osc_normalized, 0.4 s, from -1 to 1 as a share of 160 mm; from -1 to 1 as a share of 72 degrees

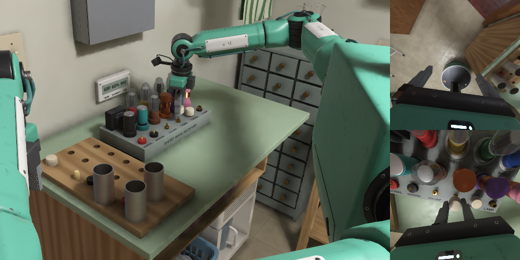R 492 -600 1006, 0 0 -100, -9 -100 0, 31. L 623 135 1165, 0 0 -100, 0 -100 0, 110. Base. Camera 310 555 1572, 9 -87 -49, -99 -14 6

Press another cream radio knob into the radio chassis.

[0.000, -0.002, -0.057, 0.000, 0.000, 0.000, 0.99, 0.000, 0.000, 0.000, 0.000, 0.000, 0.000, -1.00, 0.000, 0.000, 0.000]
